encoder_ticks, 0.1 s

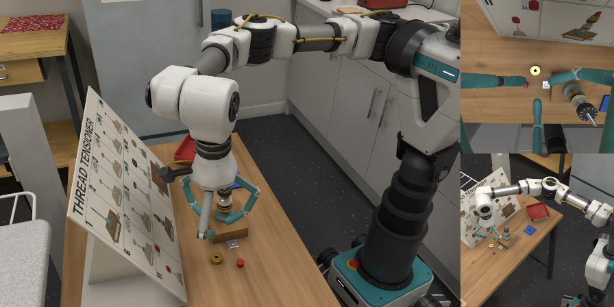R joints 102 9 -91 54 -85 93 -6, 661 46 76, -1 0 -100, -62 -79 1, 39, tips 0 -26 167, 23 13 168, -22 13 167. Torso joints 272. Camera 867 518 640, -36 -73 -58, -90 44 1
3207,2148,1012,2667,1077,3112,1976,39,0,-26,167,23,13,168,-22,13,167,272

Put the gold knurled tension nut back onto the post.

3170,2145,998,2668,1057,3073,1979,39,0,-26,167,22,13,168,-22,13,167,272
